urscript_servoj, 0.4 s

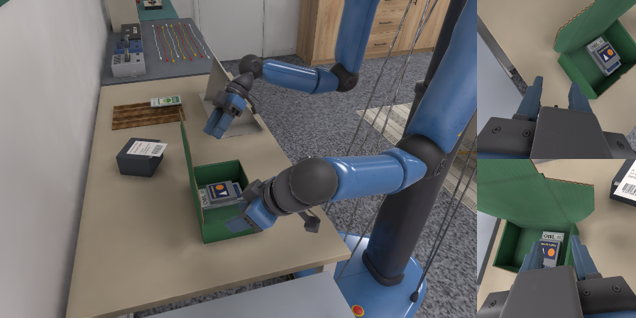R joints 2 -4 113 27 -67 -16, 544 -136 981, 64 40 -66, 33 -92 -24, 44. L joints 17 10 100 38 -92 -53, 563 221 985, 41 -52 -75, -71 -70 10, 42. Torso joints 765. Base. Camera 688 701 1492, -21 -78 -58, -96 26 -1
servoj([0.0285, -0.0775, 1.9668, 0.4670, -1.1741, -0.2861]) # right
rq_move(135) # right
servoj([0.2988, 0.1718, 1.7503, 0.6651, -1.6030, -0.9163]) # left
rq_move(140) # left
set_torso([0.765])
set_base([0.000, 0.000, 0.0000])

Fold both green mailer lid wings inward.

servoj([0.3162, 0.2149, 1.6132, 0.8819, -1.5881, -1.0683]) # right
rq_move(141) # right
servoj([0.3053, 0.4636, 1.2793, 0.8641, -1.7752, -1.4264]) # left
set_base([0.000, 0.000, 0.0001])
